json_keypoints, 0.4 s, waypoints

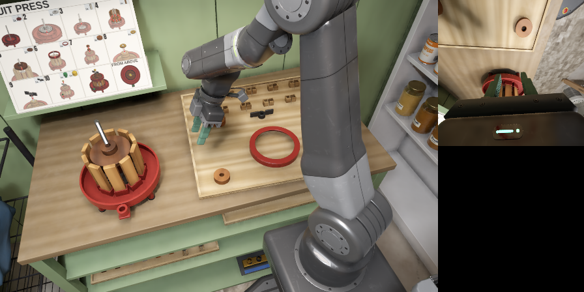R 455 221 185, -3 37 -93, -100 -8 0, 43. Base. Camera -163 300 833, 64 -14 -75, -27 -96 -5
{"arm": {"points": [458.0, 177.0, 296.5, 485.9, 223.5, 185.0, 423.6, 218.6, 184.9]}, "base": [0.0, 0.0, 0.000]}

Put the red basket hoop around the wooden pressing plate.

{"arm": {"points": [426.4, 65.6, 259.8, 457.4, 82.0, 140.9, 394.8, 81.0, 140.9]}}
